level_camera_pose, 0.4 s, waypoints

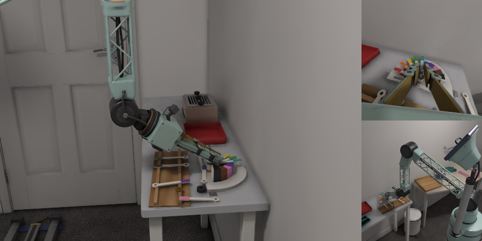R 97 587 1233, 81 56 18, 22 0 -98, 18. Base. Camera 649, -1 35 94, 100 2 0
R524647558581556518522500402018 B500500500

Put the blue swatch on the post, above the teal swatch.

R524646558581555518522500402018
